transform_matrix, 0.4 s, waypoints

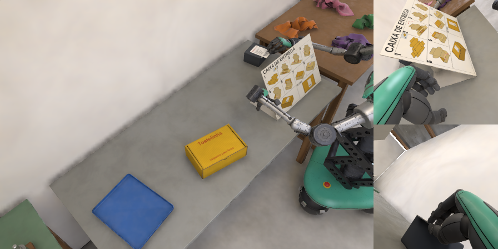R 679 -208 80, 59 68 -44, 28 34 90, 0, tips 15 39 124, 22 51 125, 3 53 126, -13 52 121, -28 49 109. L 551 298 157, 5 -4 -100, -3 100 -4, 36, tips 15 -21 124, 21 -72 125, 4 -73 126, -12 -73 122, -27 -75 109. Base. Camera 258 1366 1378, 36 -51 -78, -86 -50 -7
right matrix: -0.758 0.281 0.589 0.679 0.652 0.340 0.678 -0.208 -0.009 0.897 -0.441 0.080; gripper: 0.000; thumb: 0.015 0.039 0.124; index: 0.022 0.051 0.125; middle: 0.003 0.053 0.126; ring: -0.013 0.052 0.121; little: -0.028 0.049 0.109
left matrix: -0.998 -0.030 0.051 0.551 -0.032 0.999 -0.043 0.298 -0.050 -0.045 -0.998 0.157; gripper: 0.036; thumb: 0.015 -0.021 0.124; index: 0.021 -0.072 0.125; middle: 0.004 -0.073 0.126; ring: -0.012 -0.073 0.122; little: -0.027 -0.075 0.109
base: 0.000 0.000 0.000

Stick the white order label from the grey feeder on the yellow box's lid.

right matrix: -0.757 0.295 0.584 0.678 0.654 0.342 0.675 -0.210 0.000 0.892 -0.451 0.089; thumb: 0.016 0.053 0.119; index: 0.021 0.044 0.122; middle: 0.004 0.048 0.123; ring: -0.013 0.051 0.121
left matrix: -0.998 -0.029 0.052 0.551 -0.032 0.998 -0.047 0.298 -0.051 -0.049 -0.998 0.157; index: 0.021 -0.073 0.126; ring: -0.012 -0.074 0.122; little: -0.027 -0.076 0.109
